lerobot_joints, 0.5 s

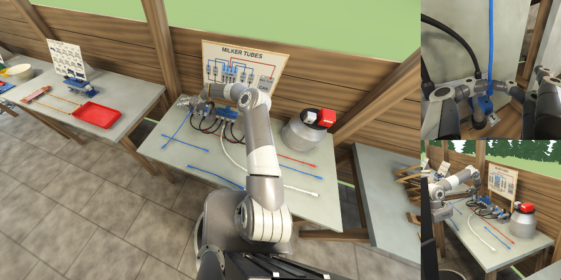R joints 3 71 37 61 -17 43 -71, 794 338 94, 18 54 -82, 28 77 57, 5, tips 0 -16 157, 30 99 175, 0 12 159, -30 105 172. Torso joints 826. Base. Head 2 56. Camera 12 159 863, 56 2 -83, 3 -100 0
{"j1.pos": 2.7, "j2.pos": 70.6, "j3.pos": 37.1, "j4.pos": 60.9, "j5.pos": -16.6, "j6.pos": 42.5, "j7.pos": -71.1, "grip.pos": 3, "thumb_x.pos": 0.0, "thumb_y.pos": -16.3, "thumb_z.pos": 156.7, "index_x.pos": 30.3, "index_y.pos": 98.5, "index_z.pos": 175.1, "middle_x.pos": 0.0, "middle_y.pos": 11.7, "middle_z.pos": 159.1, "ring_x.pos": -30.3, "ring_y.pos": 105.2, "ring_z.pos": 172.1, "t1.pos": 826.2, "forward.pos": 0.0, "left.pos": 0.0, "turn_left.pos": 0.0, "pan.pos": 2.0, "tilt.pos": 56.0}

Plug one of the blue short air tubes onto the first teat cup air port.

{"j1.pos": 3.1, "j2.pos": 71.6, "j3.pos": 37.5, "j4.pos": 61.2, "j5.pos": -16.4, "j6.pos": 40.9, "j7.pos": -71.7, "grip.pos": 0, "thumb_x.pos": 0.0, "thumb_y.pos": -0.3, "thumb_z.pos": 147.2, "index_x.pos": 30.3, "index_y.pos": 98.2, "index_z.pos": 175.3, "middle_x.pos": 0.0, "middle_y.pos": -13.6, "middle_z.pos": 142.3, "ring_x.pos": -30.3, "ring_y.pos": 108.7, "ring_z.pos": 169.5, "t1.pos": 826.1, "forward.pos": 0.2, "left.pos": 0.0, "turn_left.pos": 0.0, "pan.pos": 2.0, "tilt.pos": 55.9}
